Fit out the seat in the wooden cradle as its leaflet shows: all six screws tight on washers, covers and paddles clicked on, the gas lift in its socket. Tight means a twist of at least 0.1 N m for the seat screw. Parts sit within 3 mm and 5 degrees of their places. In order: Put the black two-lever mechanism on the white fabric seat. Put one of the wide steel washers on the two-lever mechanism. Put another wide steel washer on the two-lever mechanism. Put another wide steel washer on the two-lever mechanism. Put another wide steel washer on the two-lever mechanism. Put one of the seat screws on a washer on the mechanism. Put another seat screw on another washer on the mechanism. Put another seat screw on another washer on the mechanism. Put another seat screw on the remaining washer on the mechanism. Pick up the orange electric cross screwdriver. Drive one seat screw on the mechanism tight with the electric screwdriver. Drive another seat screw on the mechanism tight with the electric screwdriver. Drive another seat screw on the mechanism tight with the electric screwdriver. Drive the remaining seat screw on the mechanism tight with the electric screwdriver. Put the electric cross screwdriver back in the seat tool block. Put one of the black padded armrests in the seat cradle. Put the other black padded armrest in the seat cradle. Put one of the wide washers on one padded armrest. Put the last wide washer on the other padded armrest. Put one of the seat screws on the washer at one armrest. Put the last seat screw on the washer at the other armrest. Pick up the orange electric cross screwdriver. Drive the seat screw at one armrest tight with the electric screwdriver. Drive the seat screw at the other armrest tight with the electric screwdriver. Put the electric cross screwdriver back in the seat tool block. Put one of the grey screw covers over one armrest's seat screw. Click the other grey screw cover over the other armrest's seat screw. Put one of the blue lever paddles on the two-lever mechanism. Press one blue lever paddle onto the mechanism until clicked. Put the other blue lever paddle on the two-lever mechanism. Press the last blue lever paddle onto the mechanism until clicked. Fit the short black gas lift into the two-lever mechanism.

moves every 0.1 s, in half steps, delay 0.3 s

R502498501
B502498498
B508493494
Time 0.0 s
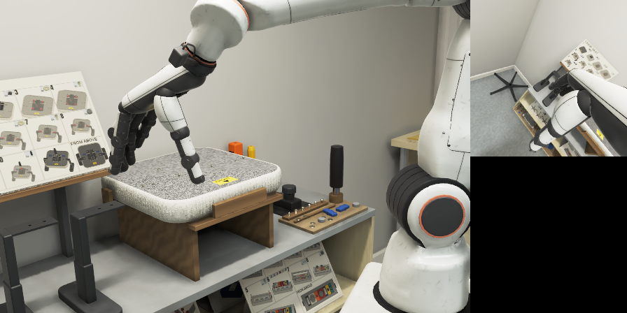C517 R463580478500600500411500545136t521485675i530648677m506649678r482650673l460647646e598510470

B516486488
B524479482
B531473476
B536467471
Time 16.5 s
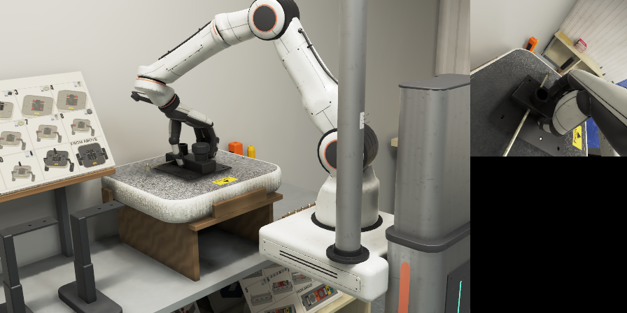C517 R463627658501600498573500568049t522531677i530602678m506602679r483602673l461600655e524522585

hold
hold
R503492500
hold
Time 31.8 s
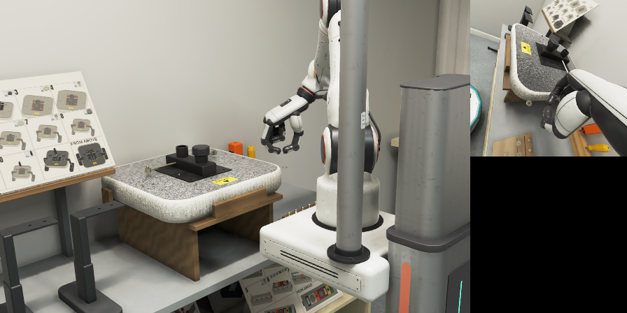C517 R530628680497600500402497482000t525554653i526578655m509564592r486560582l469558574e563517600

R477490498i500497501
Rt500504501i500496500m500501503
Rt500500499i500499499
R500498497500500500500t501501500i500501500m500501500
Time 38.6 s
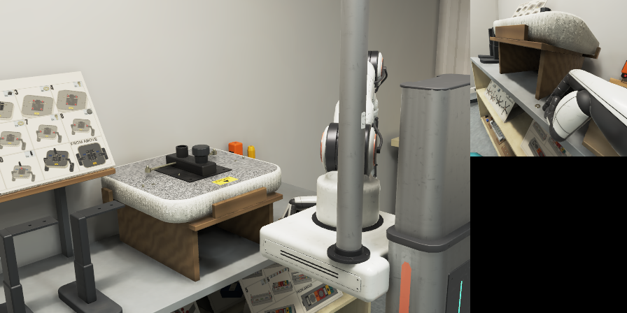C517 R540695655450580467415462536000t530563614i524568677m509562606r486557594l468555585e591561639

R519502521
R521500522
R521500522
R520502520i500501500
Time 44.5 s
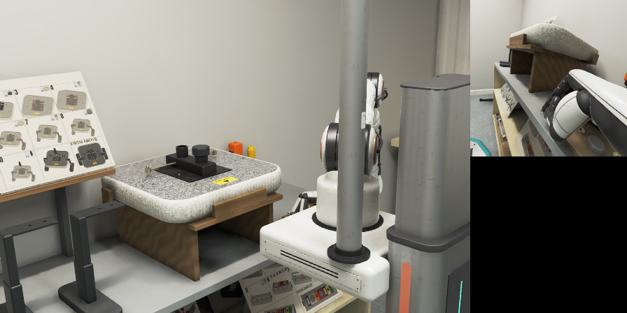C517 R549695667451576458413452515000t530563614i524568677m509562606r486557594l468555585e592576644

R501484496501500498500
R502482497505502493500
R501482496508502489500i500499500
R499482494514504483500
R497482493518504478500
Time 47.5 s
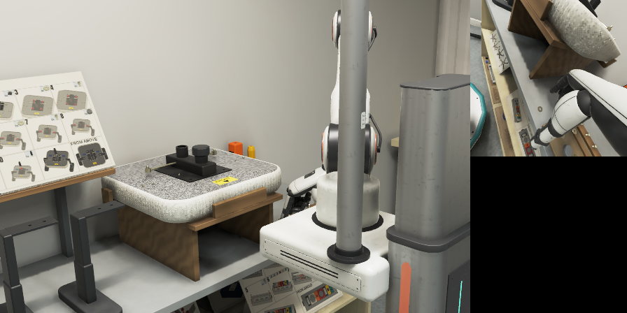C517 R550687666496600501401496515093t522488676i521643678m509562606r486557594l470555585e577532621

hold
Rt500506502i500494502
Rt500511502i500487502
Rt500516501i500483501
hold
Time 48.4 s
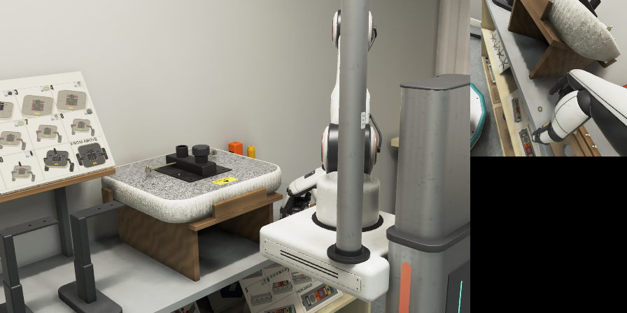C517 R550687666496600501401496515072t522502677i521629678m509562606r486557594l470555585e577532621

Rt500511500i500487490
Rt500509496i501488481
Rt500509489i502489483
Rt501510483i502490490
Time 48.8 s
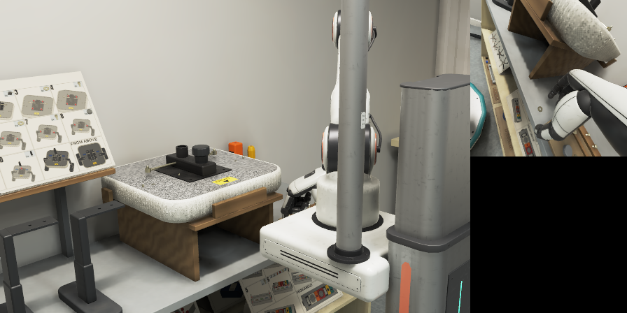C517 R550687666496600501401496515050t522515677i522612676m509562606r486557594l470555585e577532621

Rt500506487i501490497
Rt500504489i501490499
Rt501508494i501495500
Rt502510496i501495500
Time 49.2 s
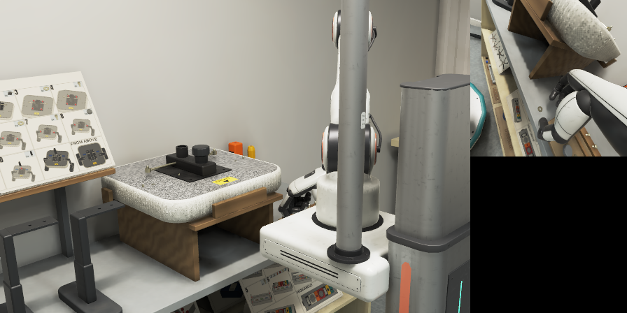C517 R550687666496600501401496515029t523529663i524597657m509562606r486557594l470555585e577532621

Rt502510499i501495500
Ri500495500
Rt500508500
Rt500499499i500498499m500500499r500500499l500500499
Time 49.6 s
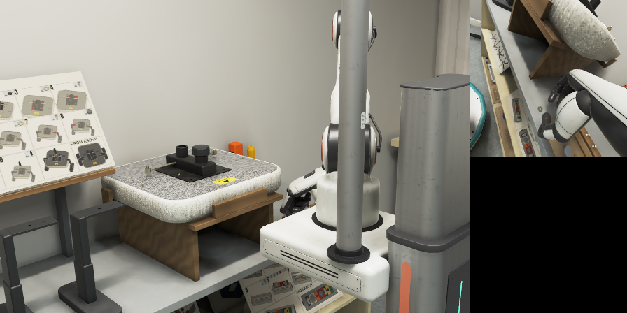C517 R550687666496600501401496515016t524538655i525589657m509562605r486557594l470555585e577532621

Rt500498500i500499500m500501500l500501500
Rt500502500
Rt500502500i500499500l501500500
Ri500500499m500500501l501500500
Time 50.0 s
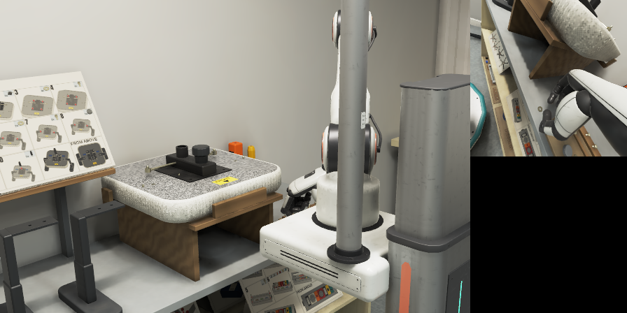C517 R550687666496600501401496515010t524542654i525586657m509562605r486557594l469555584e577532621

Rt500501499i500499499
Rt500504499i500497499m500500498r500501499l500500499
Ri500496499m500499495r500500496l501500496
Rt500503499r500500496
Rt500500501i500502501m500500503r500500502l500500502
Rm500500503r500500503l500500503
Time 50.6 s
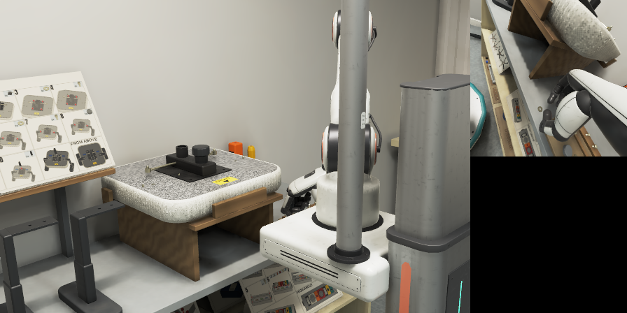C517 R550687666496600501401496515005t524547654i525584656m509562604r486557593l470556584e577532621

R498506499m500500503
R496514499m500501501r500500501l501500501
R493526500
R488538499
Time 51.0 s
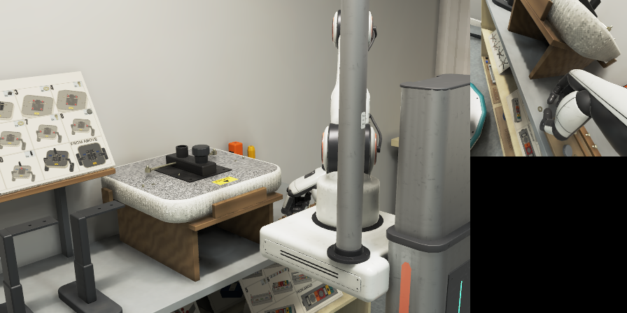C517 R550687666496600501401496515004t524548655i526585657m509561604r486557593l470556584e577532621

R488540499
R493532500
R497522500
R500514497
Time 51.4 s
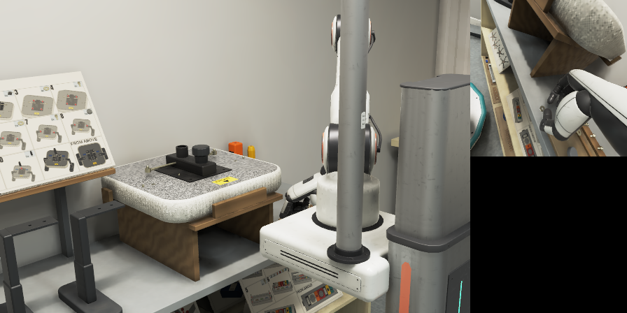C517 R549693666496600501401496515005t524547655i526586657m509562605r486557594l470556585e577536625

R500506497
hold
hold
Rt500504500i500496500
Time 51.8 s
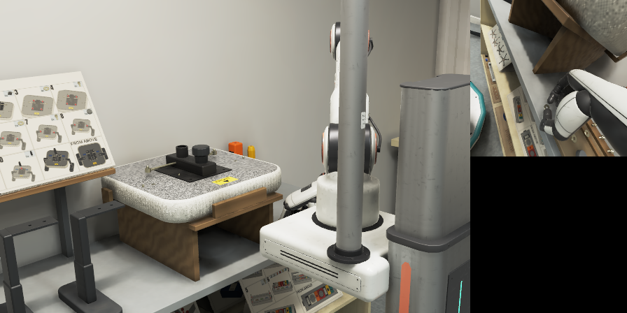C517 R548699666496600501401496515005t524547655i526586657m509562605r486557594l470556585e577540629

Rt500506500i500495500
Ri500495500
R500502500t500504500i501495500
R500502500t500500499i500498499r500500499
Rt501502498i501496498m500500496r500500496l500500497
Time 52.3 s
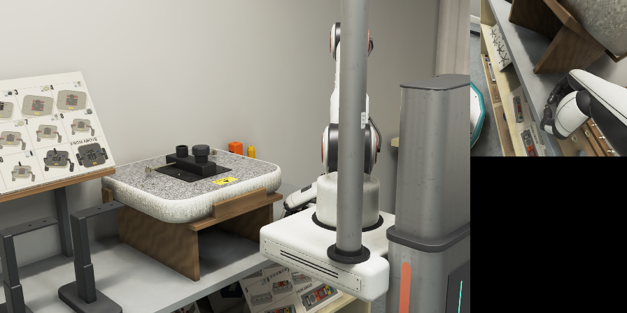C517 R548699666496600501401496515000t524551655i526583657m509562605r486557594l470556585e577540629

R501500498l501500496
Rt501505498i501496498m500500495r500500496
Rt500505498m500500495r500500496l501501496
hold
Rm500500496r500501496l500501497
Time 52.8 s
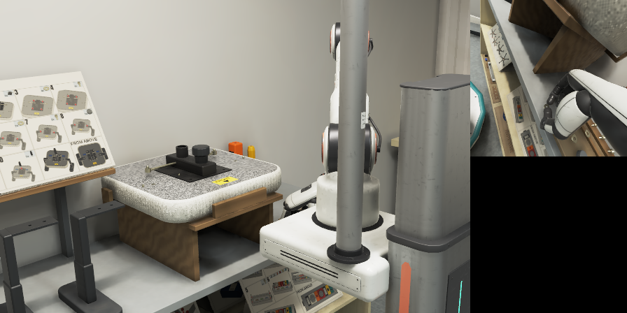C517 R548699666496600501401496515000t525550655i526581657m509562602r486557591l470556582e577540629

R500496500m500500496r500501496l500501497
R498488499
R498480499m500501496r499501497l500501497
R502474501
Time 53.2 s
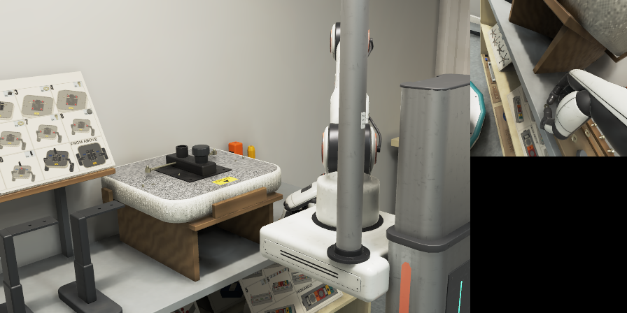C517 R548699666496600501401496515000t525550655i526581657m509562597r486557586l470557578e577540629

R507464505r499502498
R513446516
R517426527
R522412535
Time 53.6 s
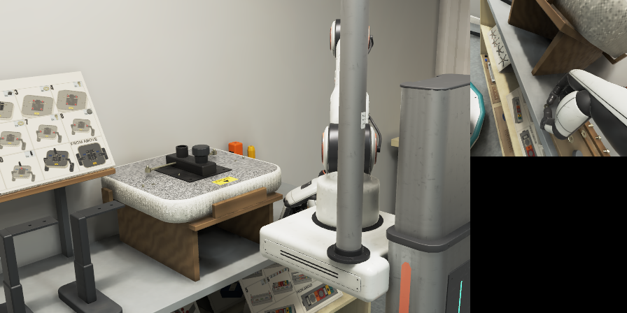C517 R548695666496600501401496515001t525550655i526581657m509563592r486558582l469558574e577537627

R521402540
R517398539
R509396536497496500500
R501394533498486499500
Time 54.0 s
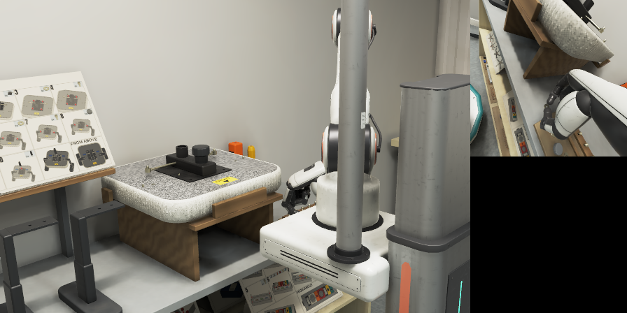C517 R552678673496600502401496515001t525550655i526581657m509563591r485559582l469558574e576527616

R494394530498478499500
R483394524497472500500
R474394519497470500500
R460398511497468500500
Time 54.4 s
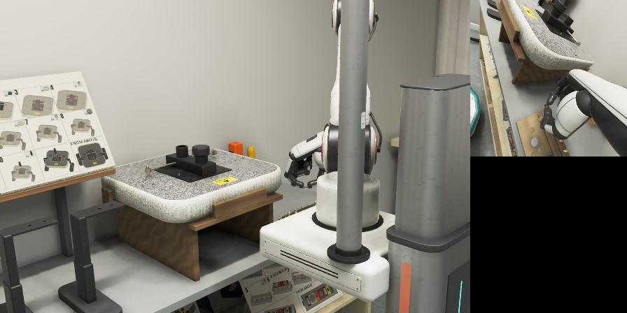C517 R553655680497600502400496508001t525550655i526581657m509563591r485559582l469558574e574521607

R447404502497468500500
R436412494497468500500
R424418485497468500500
R416428480497470500500
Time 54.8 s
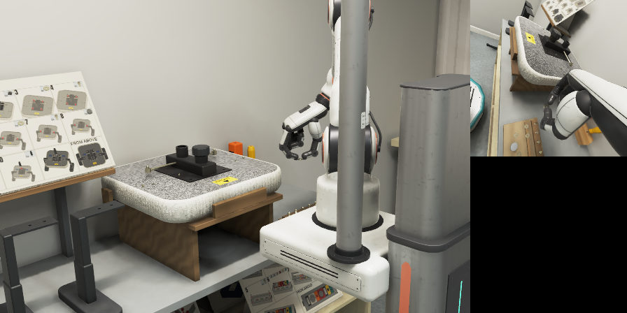C517 R547632683496600501401497486001t525550655i526581657m509563591r485559582l469558574e569519603

R411440473497470500500
R406448467497468500500
R403454463499468502500
R402462462498470503500
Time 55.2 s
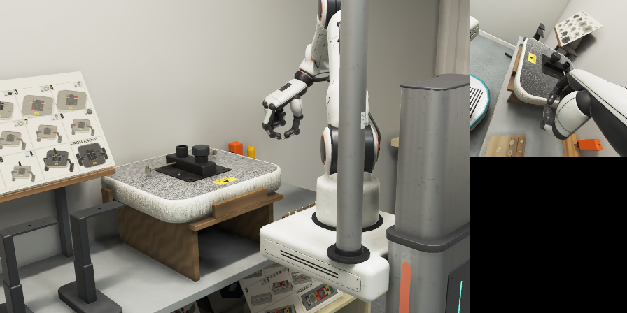C517 R530616680497600500407497463001t525550655i526581657m509563591r485559582l469558574e563517600

R401470459496470502500
R400476458497468500500
R398480457499468502500
R397484458498470503500
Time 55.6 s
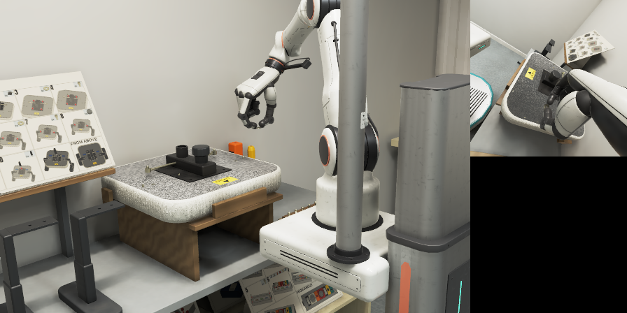C517 R510606672497600499418497443001t525550655i526581657m509563591r485559582l469558574e556517599

R399490460498470503500
R397496461499470502500
R397502461499470502500
R395508465499470502500
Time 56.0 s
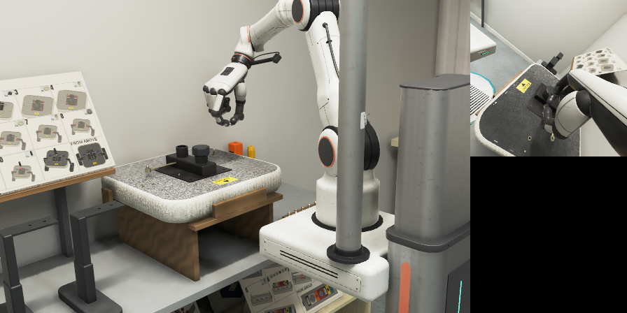C517 R490603664498600497432497427001t525550655i526581657m509563591r485559582l469558574e549518600

R396516470499470502500
R399526480500470503500
R404538493499472504500
R416552511498476503500
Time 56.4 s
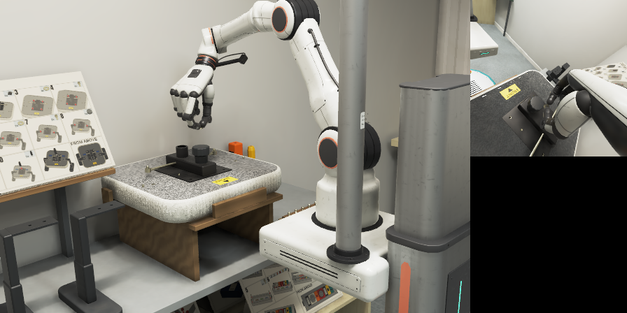C517 R465604655499600496454496412001t525550655i526581657m509563591r485559582l469558574e532527606

R429564528500482503500
R448566539500492503500
R463560542
R478544534
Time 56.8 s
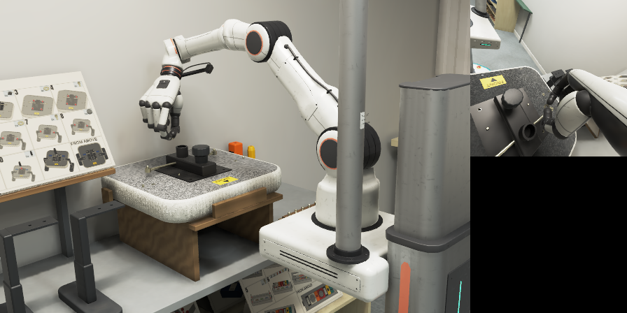C517 R446611653500600495471495404001t525550655i526581657m509563591r485559582l469558574e519540613

R489526522
R499508512
hold
hold
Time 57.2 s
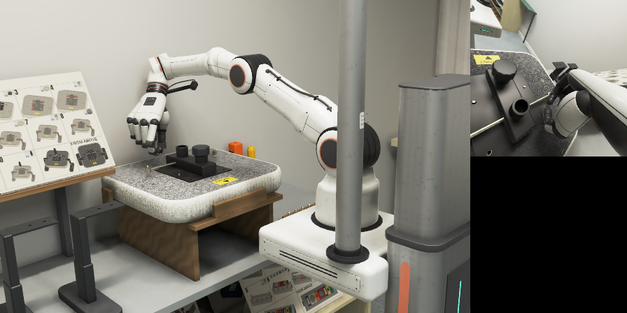C517 R436625661500600494475494403001t525550655i526581657m509563591r485559582l469558574e509562622

R502498501502500501500
R503498500
hold
hold
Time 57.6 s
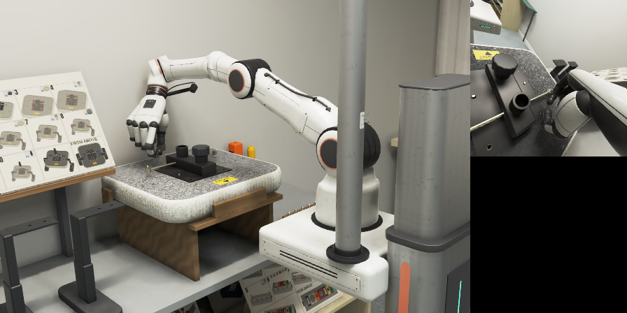C517 R436626662499600495474495403001t525550655i526581657m509563591r485559582l469558574e510562623

hold
hold
R504498501
hold
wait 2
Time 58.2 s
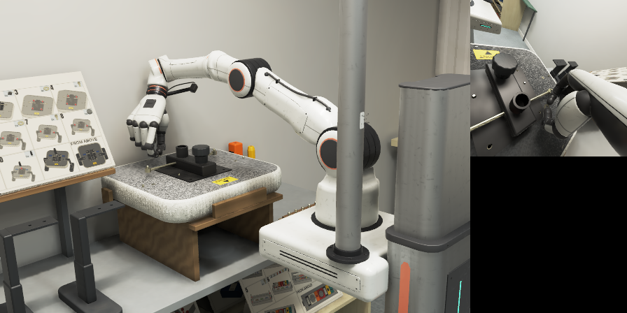C517 R436625662499600496474495403001t525550655i526581657m509563591r485559582l469558574e510562623

R501512498
R501524498
R501536498
R501538498
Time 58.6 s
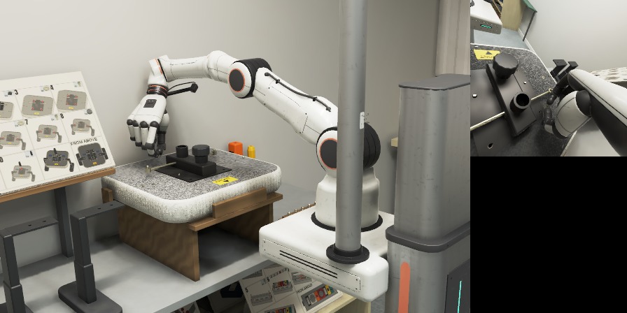C517 R436626663499600496474495403001t525550655i526581657m509563591r485559582l469558574e510562623

R503530500
R503518500
hold
hold
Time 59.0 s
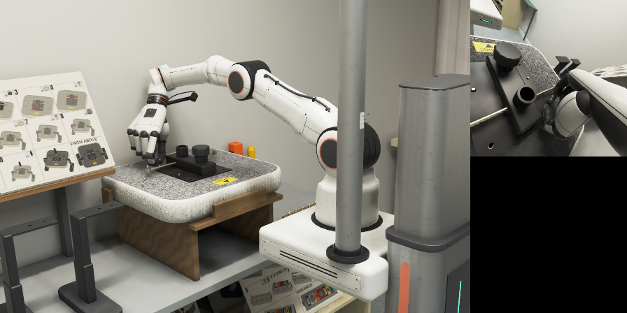C517 R436634662499600495474495403001t525550655i526581657m509563591r485559582l469558574e509563623

hold
Rt501502499i500498499
Rt500499500i500499500
Ri500501500
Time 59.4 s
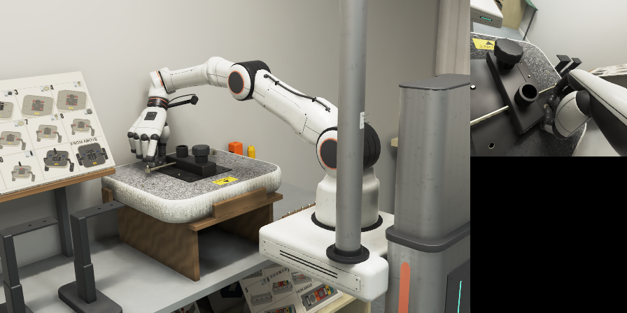C517 R436635662499600495474495403001t525551655i526582657m509563591r485559582l469558574e509563623

Rt500498500i500502500
Rt500497500i500503500
Ri500503500
hold
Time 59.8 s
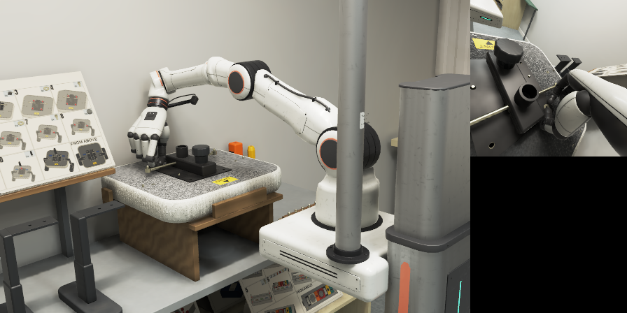C517 R436635662499600496474495403001t525550655i526582657m509563591r485559582l469558574e509563623

Rt500498500
R503492500
R503480500
R507460500500506500500t500501500m500499505r501499503l500499502
R517436500500514500500i499500500m500499508r501497505l499499502
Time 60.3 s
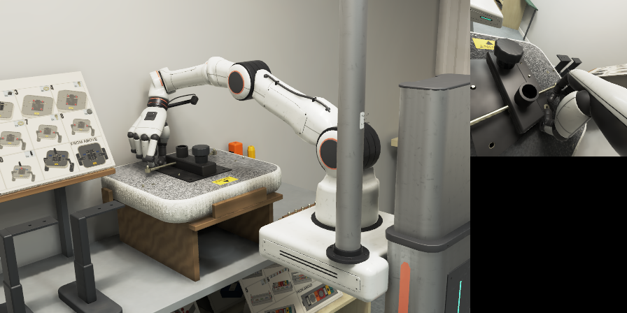C517 R436635663499600495474495403006t525547654i526585657m509563591r485559582l469558574e509563623

R539426503500524500500m500500509r501498508l500498507
R564434506500530500500m500500507
R587444513500534500500m500499505r499501505l502499505
R597454520500536500500m499500503r499500503l501499503
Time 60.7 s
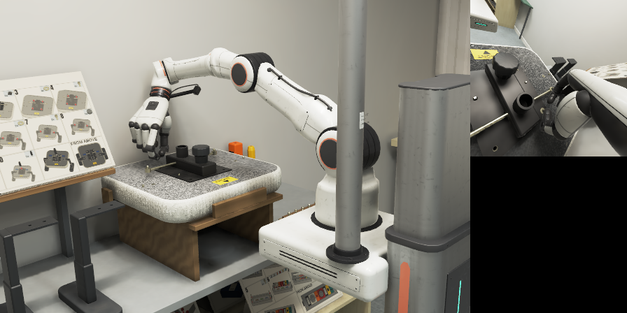C517 R439623663499600496465496407005t524547654i525585657m509562599r487557587l468557577e515553621

R602464526500538500500m499500502r499500503l501500503
R604474533500538500500m500500502r500500502
R602480536500536500500
R601486540500536500500
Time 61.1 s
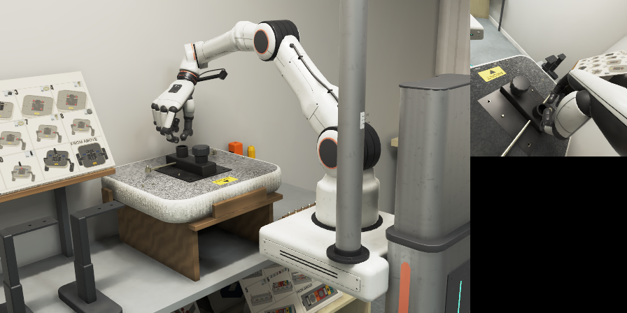C517 R456614667498600497444496418005t524547654i525586657m509562604r486557592l470555583e527537616

R602492543498536499500
R601500548498536499500
R599510551501538498500
R596520549501538498500
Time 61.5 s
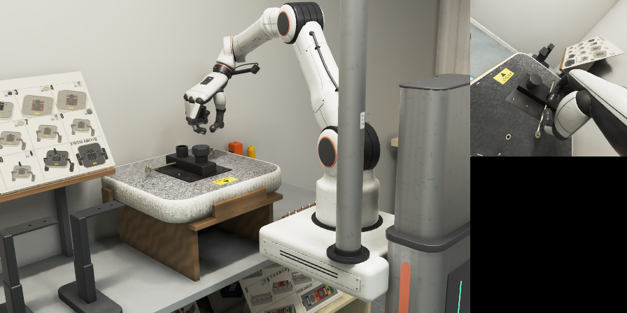C517 R478611676496600497423495437004t524547654i525586657m509561605r486557593l470556584e542526611

R592530546501536498500
R590544542502536497500
R586556534502536497500
R579566524503536500500
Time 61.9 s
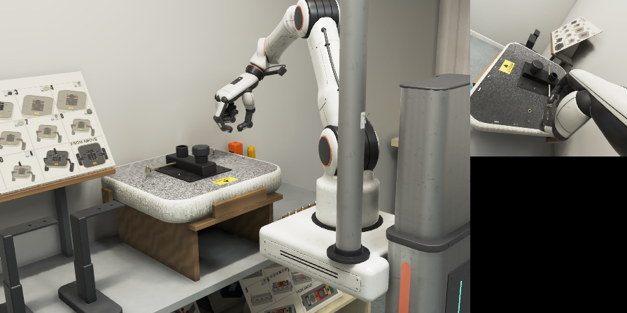C517 R502615688495600498407495465004t524547654i525586657m509561605r486557593l470556584e555523610

R574576516503538500500
R569582507504538498500
R563590501504536498500
R558592495504536498500
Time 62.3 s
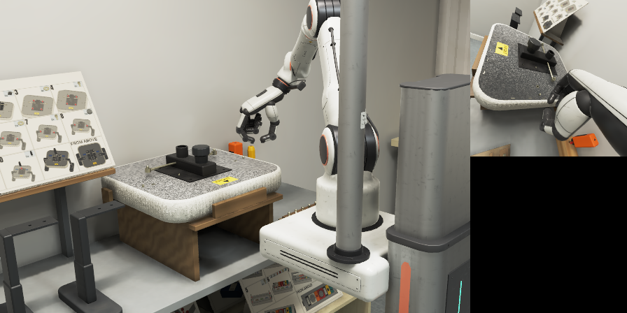C517 R519630695495600498400495493004t524547654i525586657m509561605r486557593l470556584e561523611

R555594492502532497500
R553594488502518497500
R551596487
R551596487503500500500
